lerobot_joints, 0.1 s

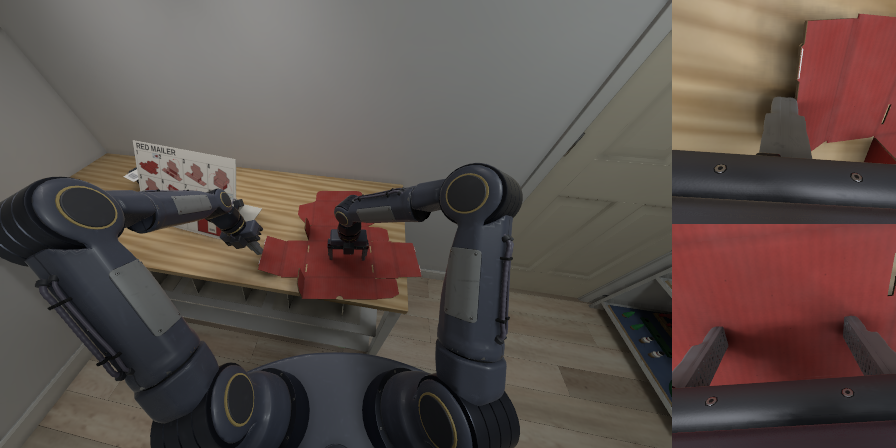R joints -12 50 14 93 -39 52 50, 476 -39 15, 0 0 -100, -1 -100 0, 100. L joints 16 33 4 95 -7 51 -9, 479 259 46, 0 -29 -96, -1 -96 29, 0. Torso joints 457. Base. Head 0 49. Camera 50 1 668, 66 0 -75, 0 -100 0
{"right_j1.pos": -11.5, "right_j2.pos": 50.1, "right_j3.pos": 14.1, "right_j4.pos": 93.5, "right_j5.pos": -38.5, "right_j6.pos": 52.1, "right_j7.pos": 50.2, "right_grip.pos": 91, "left_j1.pos": 15.7, "left_j2.pos": 33.0, "left_j3.pos": 3.9, "left_j4.pos": 95.2, "left_j5.pos": -7.0, "left_j6.pos": 51.3, "left_j7.pos": -8.7, "left_grip.pos": 0, "t1.pos": 457.1, "forward.pos": 0.0, "left.pos": 0.0, "turn_left.pos": 0.0, "pan.pos": -0.1, "tilt.pos": 48.6}

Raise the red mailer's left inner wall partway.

{"right_j1.pos": -11.5, "right_j2.pos": 51.0, "right_j3.pos": 13.7, "right_j4.pos": 93.5, "right_j5.pos": -38.9, "right_j6.pos": 51.2, "right_j7.pos": 50.4, "right_grip.pos": 91, "left_j1.pos": 22.0, "left_j2.pos": 33.7, "left_j3.pos": 8.8, "left_j4.pos": 93.5, "left_j5.pos": 1.2, "left_j6.pos": 54.9, "left_j7.pos": -15.7, "left_grip.pos": 0, "t1.pos": 456.3, "forward.pos": 0.0, "left.pos": 0.0, "turn_left.pos": 0.0, "pan.pos": -0.1, "tilt.pos": 48.6}
